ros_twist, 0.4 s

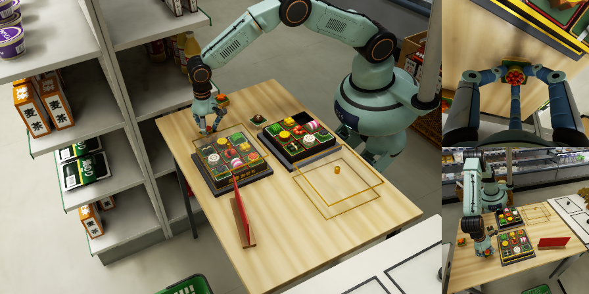R 592 -103 44, 1 0 -100, 100 -7 1, 31, tips 0 -24 146, 20 12 146, -20 12 146. Base. Camera 914 929 927, -25 -70 -67, -91 41 -10

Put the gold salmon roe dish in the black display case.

twist: {linear: {x: -0.072, y: 0.029, z: 0.139}, angular: {x: 0.00, y: 0.00, z: -0.04}}
gripper: {position: 0.017}
thumb: {thumb_x: 0.000, thumb_y: -0.004, thumb_z: 0.002}
index: {index_x: 0.001, index_y: 0.001, index_z: 0.001}
middle: {middle_x: -0.003, middle_y: 0.001, middle_z: 0.001}
cmd_vel: {linear: {x: 0.000, y: 0.000}, angular: {z: 0.000}}
